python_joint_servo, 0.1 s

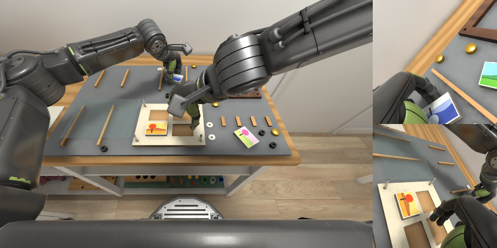R joints 145 22 -125 132 86 -33 73, 342 4 98, -2 1 -100, 76 65 -1, 53, tips 15 13 124, 24 81 126, 6 81 125, -10 40 66, -21 40 60. L joints 92 23 -89 78 68 -63 41, 619 50 35, 0 0 -100, -94 33 0, 42, tips 15 -18 124, 24 -74 125, 6 -75 125, -10 -40 62, -21 -39 56. Torso joints 270. Base. Head 0 54. Camera 95 0 409, 59 0 -81, 0 -100 0
right.servo_j([2.536, 0.378, -2.179, 2.298, 1.503, -0.581, 1.278])
right.gripper.move(0.053)
right.move_thumb(0.015, 0.013, 0.124)
right.move_index(0.024, 0.081, 0.126)
right.move_middle(0.006, 0.081, 0.125)
right.move_ring(-0.010, 0.040, 0.066)
right.move_little(-0.021, 0.040, 0.060)
left.servo_j([1.607, 0.404, -1.551, 1.362, 1.190, -1.097, 0.711])
left.gripper.move(0.042)
left.move_thumb(0.015, -0.018, 0.124)
left.move_index(0.024, -0.074, 0.125)
left.move_middle(0.006, -0.075, 0.125)
left.move_ring(-0.010, -0.040, 0.062)
left.move_little(-0.021, -0.039, 0.056)
torso.move(0.270)
base.move(0.000, 0.000, 0.000)
head.move(-0.003, 0.942)

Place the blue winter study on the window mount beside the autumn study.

right.servo_j([2.559, 0.403, -2.166, 2.351, 1.458, -0.692, 1.473])
right.move_thumb(0.014, 0.013, 0.124)
right.move_index(0.024, 0.082, 0.126)
right.move_ring(-0.010, 0.041, 0.066)
right.move_little(-0.021, 0.039, 0.060)
left.servo_j([1.613, 0.428, -1.525, 1.379, 1.256, -1.084, 0.582])
left.gripper.move(0.027)
left.move_thumb(0.016, -0.030, 0.122)
left.move_index(0.023, -0.067, 0.124)
left.move_middle(0.006, -0.069, 0.124)
left.move_ring(-0.010, -0.040, 0.059)
left.move_little(-0.020, -0.039, 0.055)
head.move(0.000, 0.941)
